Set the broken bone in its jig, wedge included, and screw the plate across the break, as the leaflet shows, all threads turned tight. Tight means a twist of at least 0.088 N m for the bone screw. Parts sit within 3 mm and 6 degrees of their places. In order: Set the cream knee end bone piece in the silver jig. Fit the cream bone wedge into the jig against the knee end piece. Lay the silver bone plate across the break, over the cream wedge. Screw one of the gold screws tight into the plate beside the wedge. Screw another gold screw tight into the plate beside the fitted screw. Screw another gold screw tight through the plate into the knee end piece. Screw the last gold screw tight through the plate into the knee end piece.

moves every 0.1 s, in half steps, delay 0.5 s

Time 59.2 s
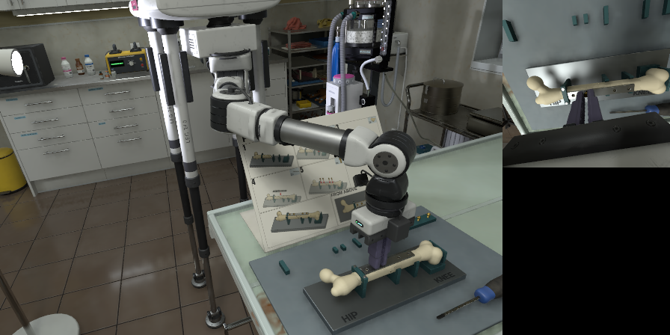C526 R551621373500600501596500528007e484557432

R500500500498612500500
R500500500498614500500
R500500500500614500500
R500500500500612500500
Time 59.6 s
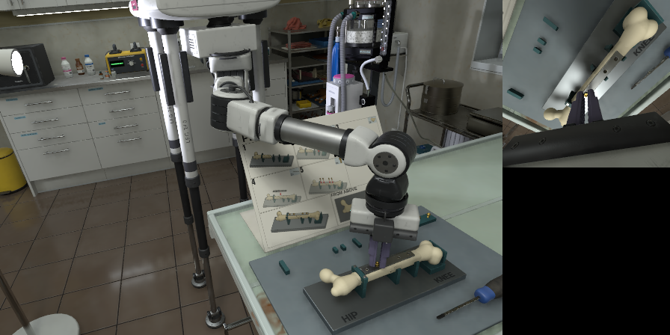C526 R551622373500600501590500457007e484556432

R500500500500612500500
R500500500498614500500
R500500500498614500500
R500500500500612500500
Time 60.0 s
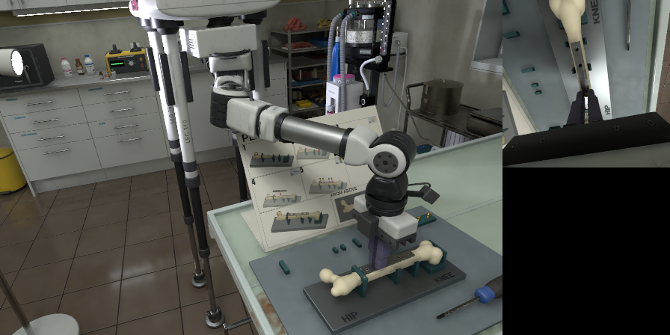C526 R551622373500600500529500404007e484555432

R500500500500612500500
R500500500500614500500
R500500500498614500500
R500500498500612500500
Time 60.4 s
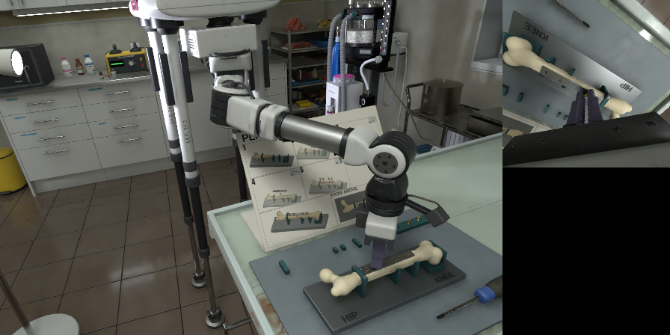C526 R551622373500600501439500421007e484554432

R500500498500612500500
R500500500500614500500
R500500500498614502500
R500502500500614502500
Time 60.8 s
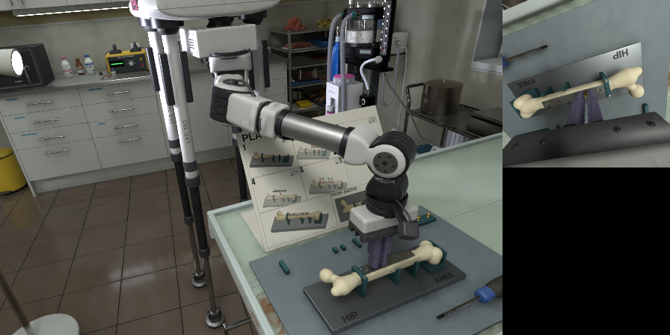C526 R551622373500600501402500482007e484553432

R500502500500612500500
R500502500500612500500
R500502500500606500510
R500500500500568500505
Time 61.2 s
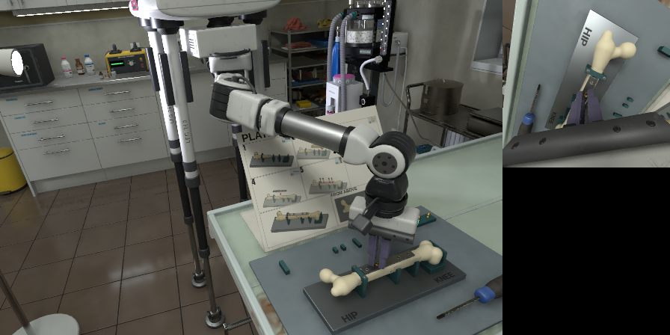C526 R551622373500600501421500561007e485551432

hold
hold
hold
R500498500
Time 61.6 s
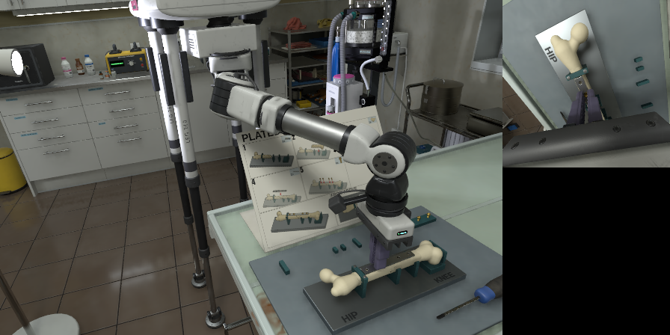C526 R551622373500600501492499600007e486549433

R500496500500492500500
R500498500500456500500
R500500500500416500500
R500500500500396500500
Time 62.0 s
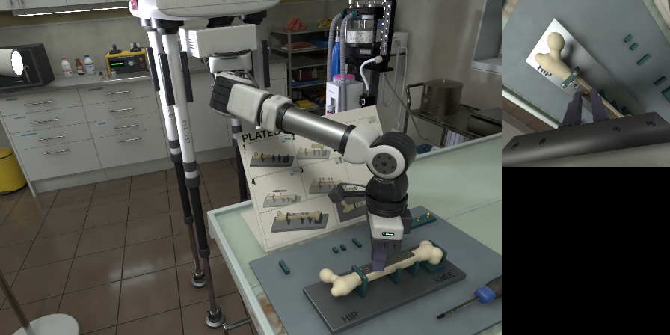C526 R551622373500600501522499598013e486548433

R500498498500394500500
R500500500500392500500
R500500500500392500500
R500502500500392500500
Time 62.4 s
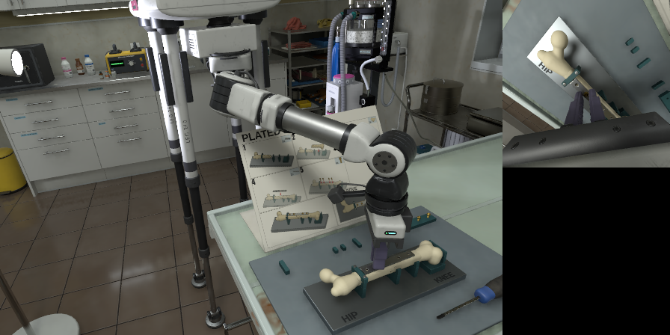C526 R551621373500600501508499600012e486548433

R500500500500392500500
R500500500500392500500
R500500500500394500500
R500500500500394500500
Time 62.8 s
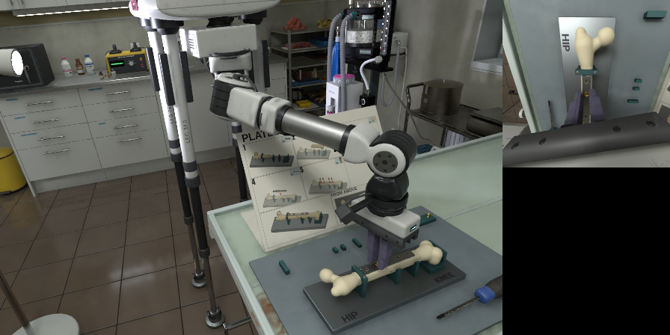C526 R551621373500600501428499570012e485551432

R500500500500392500500
R500500500500392500500
R500500500500392500500
R500500500500392500500
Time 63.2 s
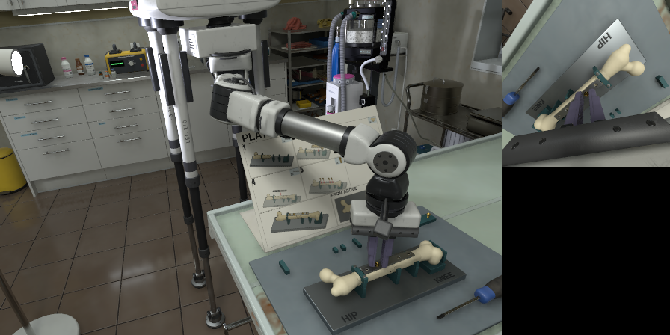C526 R551621373500600501400500507012e485552432

R500500500500392500500
R500500500500392500500
R500500500500392500500
R500500500502394500500
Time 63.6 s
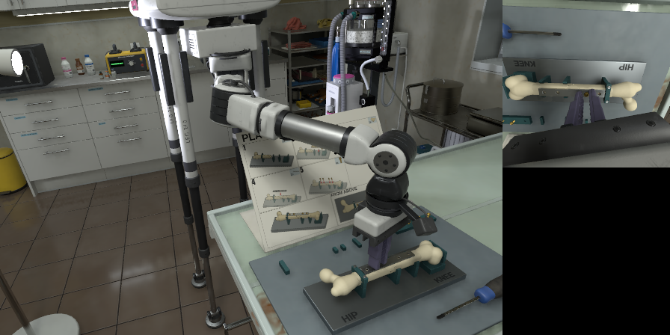C526 R551621373500600501425500434012e484554432

R500500500502394500500
R500500500500392500500
R500500500500398500500
R500500500500436500500
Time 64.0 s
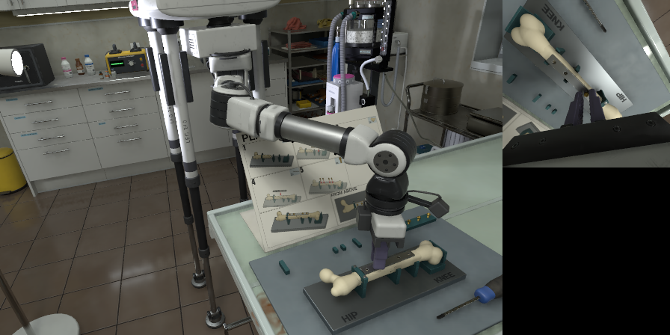C526 R551621373500600500495500400012e484555432

hold
hold
R500500500500500500500
hold
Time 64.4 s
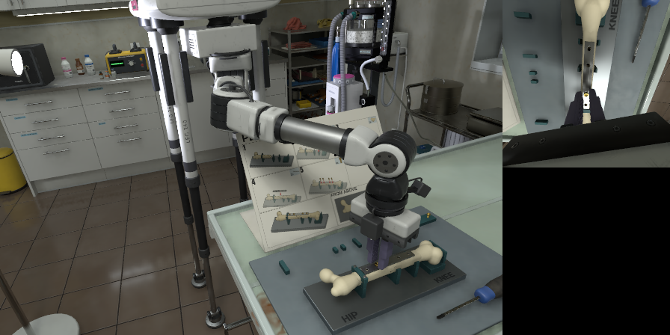C526 R551621373500600501568501427012e484556432

hold
R500502500
R500504500500500500488
hold
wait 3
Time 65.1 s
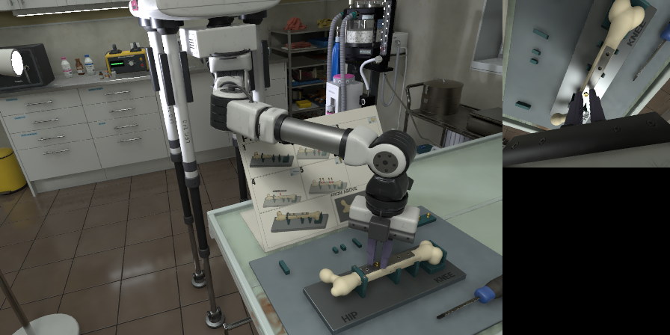C526 R551621373500600501586500449012e484556432

hold
R500500498500508500500
R500500498500544500500
R500500500498582500500
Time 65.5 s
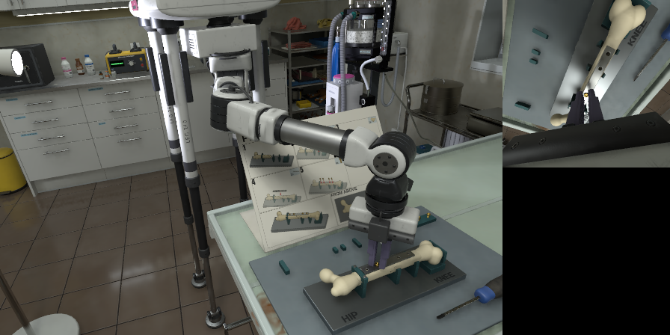C526 R551622373500600501586500449008e484557432

R500500500498600500500
R500500500500602500500
R500500500500604500500
R500500500500604500500
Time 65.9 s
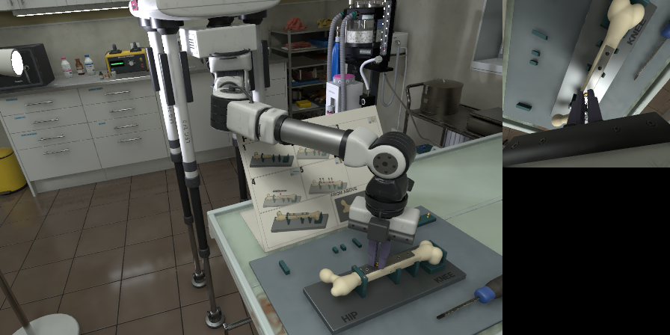C526 R551622373500600501583501444007e484557432

R500500500500604500500
R500500500500604500500
R500500500500604500500
R500500500500604500500
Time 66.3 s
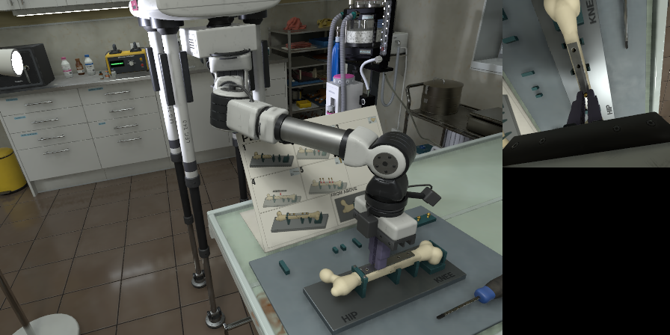C526 R551622373500600501524501403007e484556432

R500500500498604500500
R500500500498604500500
R500500500500604500500
R500500500500604500500
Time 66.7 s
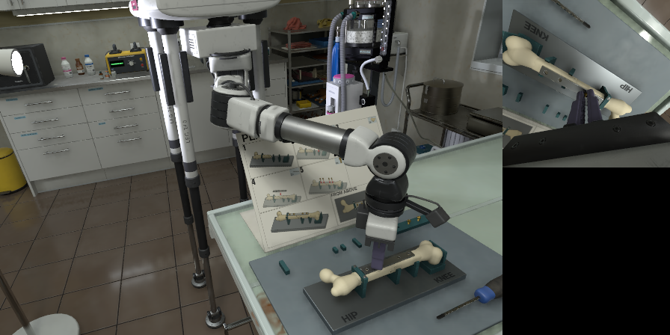C526 R551622373500600501450501414007e484555432

R500500500500604500500
R500500500500604500500
R500500500500600500500
R500500500500594500500
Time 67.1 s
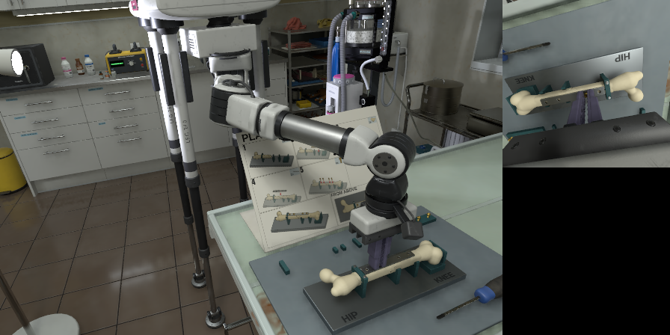C526 R551622373500600500404500473007e484553432

R500500500500592500500
R500500500500586500500
R500500500500554500500
R500500500500520500500
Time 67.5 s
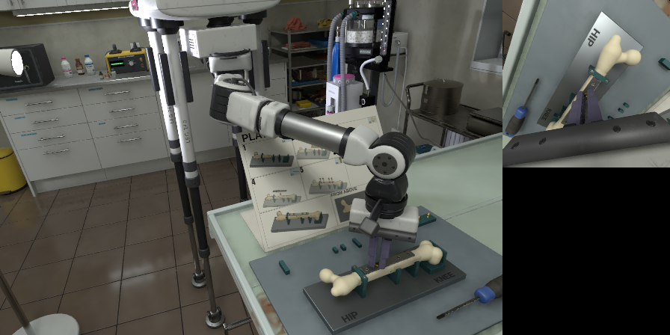C526 R551622373500600501412500548007e485552432

hold
hold
R500500500500516500500
R500500500500528500500
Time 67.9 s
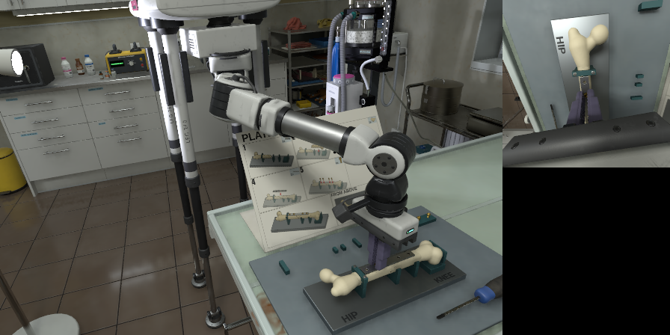C526 R551622373500600501457500590007e485551432

R500500500500522500500
hold
hold
R500500500500516500500
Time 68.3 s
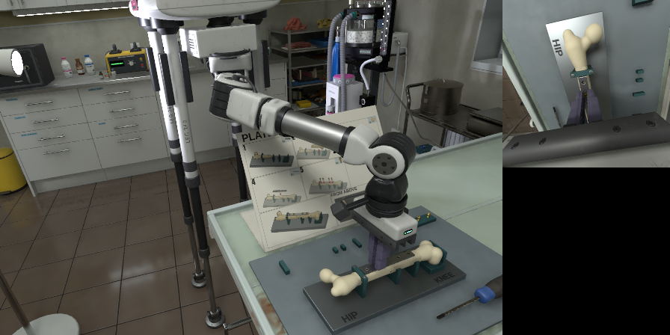C526 R551622373500600501465500594007e485550432

R500500500500528500500
R500500500500522500500
hold
hold
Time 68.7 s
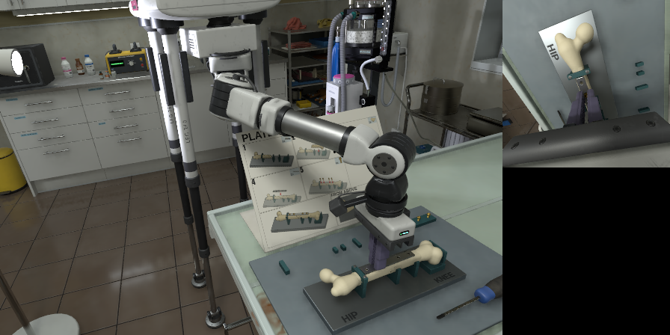C526 R551622373500600501474500596007e485550432

R500498500500502500510
R500498500500502500505
hold
hold
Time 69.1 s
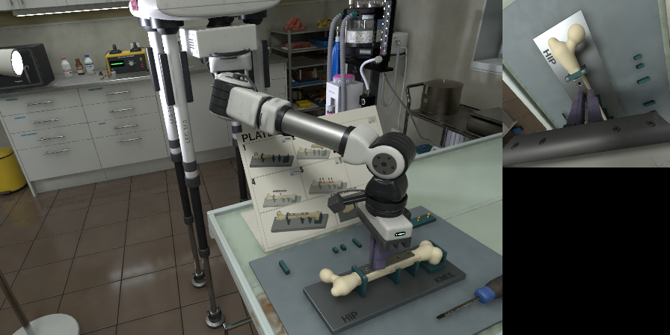C526 R551622373500600501487499599007e485550432

hold
R500500500
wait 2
R502492502500496500500
R505482507500486500506
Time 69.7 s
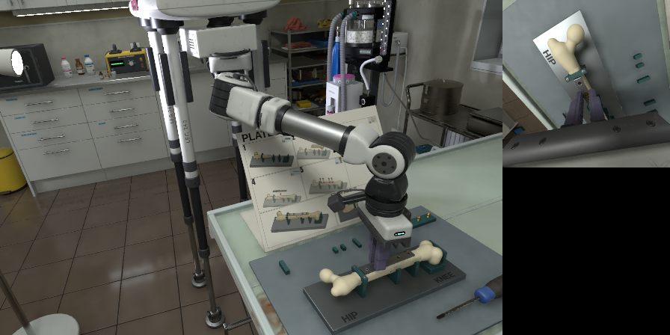C526 R551622373500600501488499599012e485550433

R519478527500462500500
R535482547500436502500
R550488566500418502500
R561494579500410500500
R566498584502408500500
R564500584502406500500
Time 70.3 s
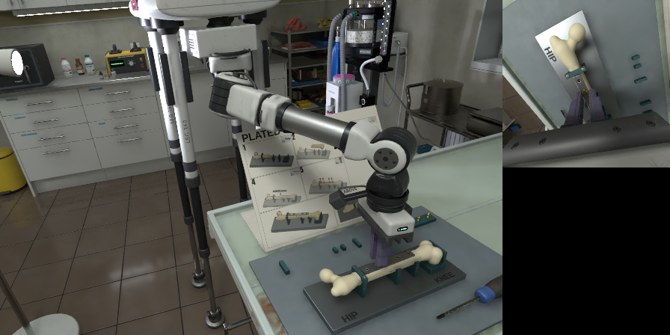C526 R553619375500600501475500597012e485548433

R564502584500406500500
R564502584500406500500
R563502580502406500500
R558504573502408500500
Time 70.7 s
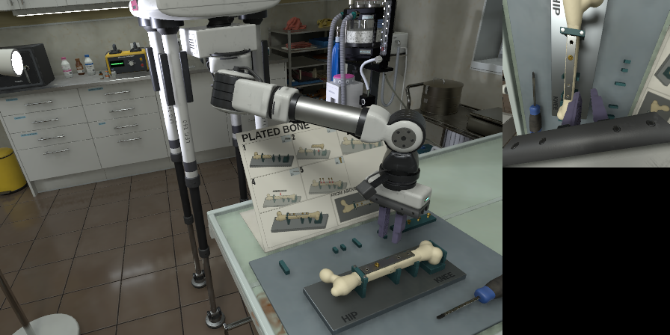C526 R566617391500600500422499562018e487546433

R548514563502408500500
R540522552500408500500
R531530539500422500500
R521536527500440500500
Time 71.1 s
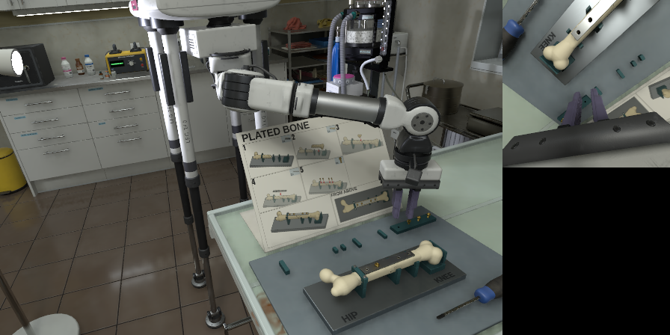C526 R578617407499600500400499505018e492546434

R511538514500466500500
R503532506502488498500
R500518502
R500506498500500500500
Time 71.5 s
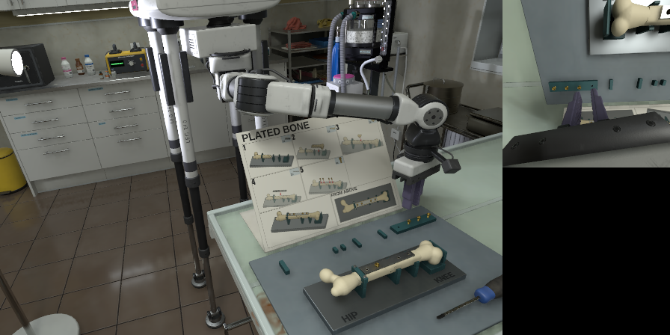C526 R588621419499600500419500441018e499549435

hold
hold
R500506500
R500514500
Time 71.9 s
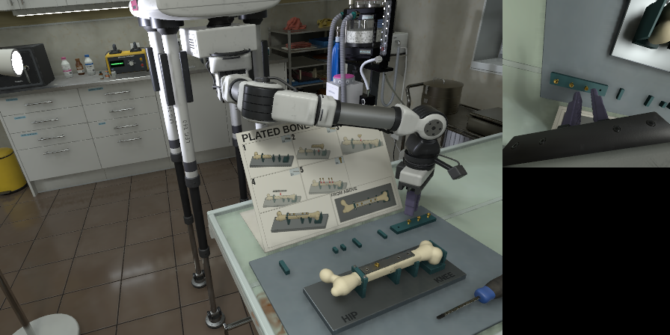C526 R590628422500600501433501425018e502554435

R500522500
R500526500
R500522502
R500516502
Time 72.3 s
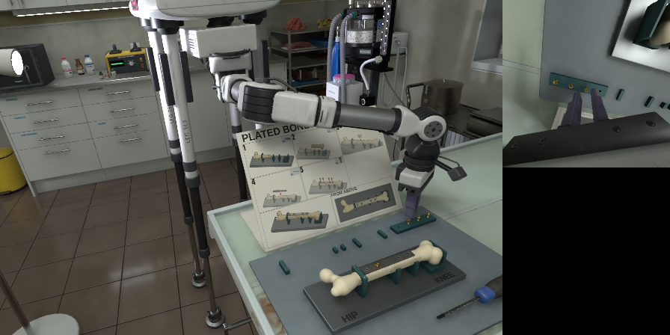C526 R590628422500600501434500425018e502554435

R500508500
hold
hold
R500500500500500500482
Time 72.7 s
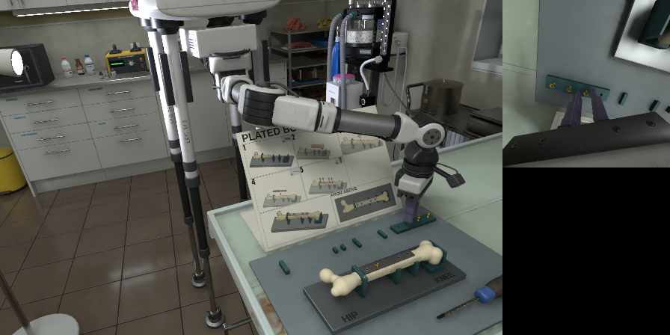C526 R590633422500600501433500425018e502556435

hold
hold
hold
hold
hold
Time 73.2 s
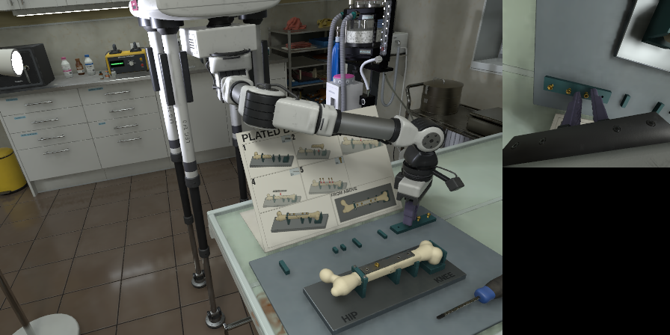C526 R590635422500600501433500425018e503557435

hold
hold
R500490500
R500478500500498500500
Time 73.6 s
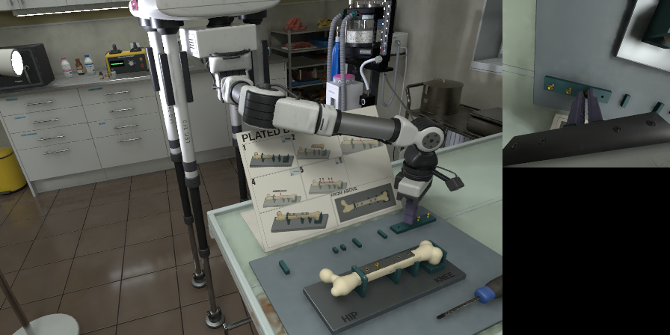C526 R590634422500600501433500425007e503557435

R500458500500488500500
R498442498500474500500
R494436491500450500500
R487438484500426500500
R479448475500412500500
R472460466500408502500
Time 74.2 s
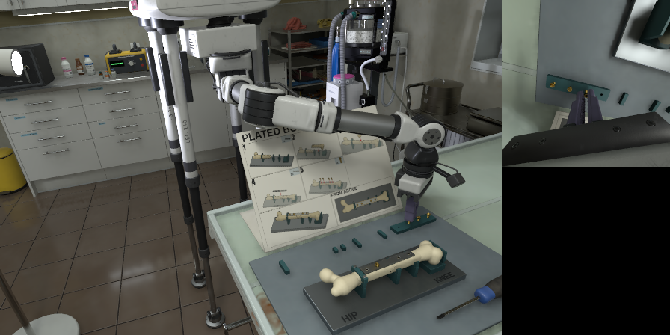C526 R590631422500600501435500424007e503556435

R464474456500406502500
R456486449502404500500
R446494438502404500500
R438500428500406500500
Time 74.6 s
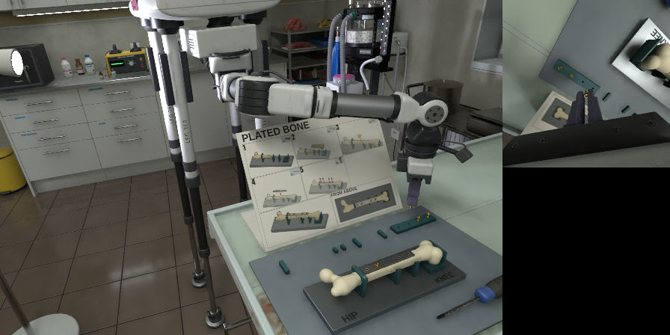C526 R587617419500600500481500402007e499549434

R435500420500406500500
R433500418500404500500
R431500419500404500500
R431500419498406502500
